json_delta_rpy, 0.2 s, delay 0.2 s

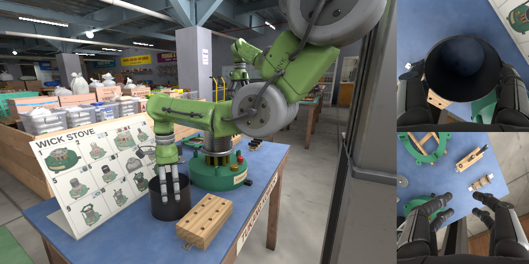R 381 -473 1059, 0 0 -100, -57 -82 0, 37, tips 18 -27 147, 18 26 147, -18 27 146, -18 -27 147. L 391 137 844, 0 -1 -100, 68 -73 0, 126, tips 19 70 147, 18 -72 147, -18 -71 147, -18 70 147. Base. Camera 8 566 1186, 51 -82 -28, -85 -52 -4

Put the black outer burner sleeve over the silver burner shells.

{"right": {"position": {"x": 0.3, "y": -0.1, "z": -0.2}, "grip": 0.29}, "left": {"position": {"x": 0.6, "y": -0.8, "z": 31.1}, "grip": 0.88}}
